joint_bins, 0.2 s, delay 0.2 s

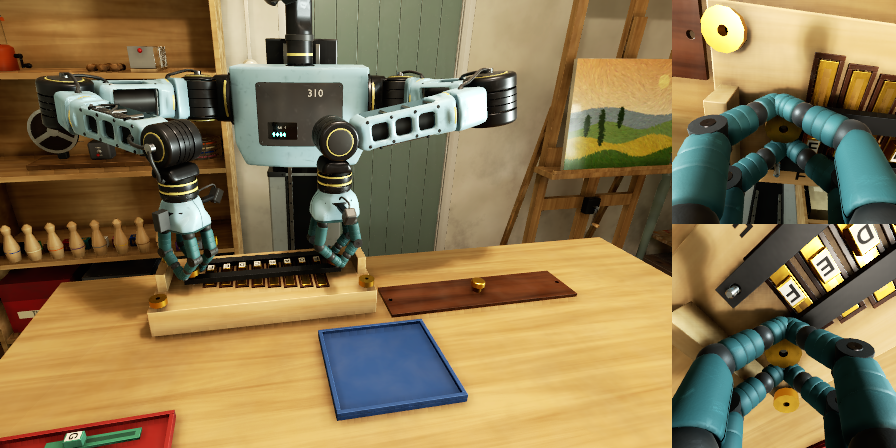R joints 95 49 -100 109 91 -83 -1, 450 -182 82, 0 0 -100, 49 87 0, 0, tips 20 -2 129, 19 4 131, -19 2 130, -19 -3 130. L joints 98 32 -102 110 -86 80 2, 410 70 82, -1 0 -100, 26 -97 0, 0, tips 20 -1 127, 19 -7 131, -19 -1 129, -19 6 129. Torso joints 637. Base. Camera 1083 46 442, -92 4 -40, 4 100 1

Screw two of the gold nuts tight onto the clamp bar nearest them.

129 128 128 128 128 128 219 0 128 128 128 128 128 128 128 128 128 128 128 128 128 127 128 127 128 129 36 0 128 128 128 128 128 128 128 128 128 128 128 128 128 128 128 128
